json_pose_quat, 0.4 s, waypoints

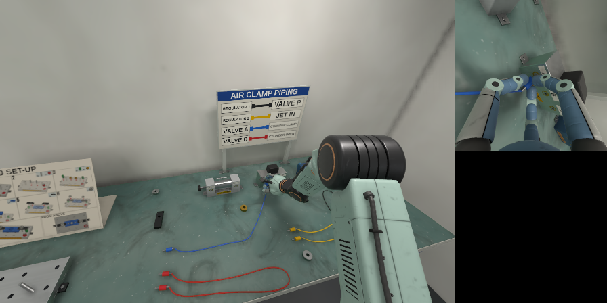R 636 -154 908, 78 10 -61, 41 -83 39, 10, tips 0 -14 146, 9 5 144, -13 8 146. Base. Head -13 33. Camera 60 189 1528, 81 -19 -55, -23 -97 0
{"arm": {"position": [0.636, -0.154, 0.908], "rotation": [0.085, 0.853, 0.282, 0.432], "gripper": 0.010, "thumb": [0.000, -0.014, 0.146], "index": [0.009, 0.005, 0.144], "middle": [-0.013, 0.008, 0.146]}, "base": [0.000, 0.000, 0.000], "head": [-0.233, 0.584]}

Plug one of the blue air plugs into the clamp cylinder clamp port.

{"arm": {"position": [0.642, -0.155, 0.908], "rotation": [0.085, 0.852, 0.282, 0.432], "gripper": 0.000, "thumb": [0.000, -0.011, 0.144], "middle": [-0.010, 0.005, 0.145]}}
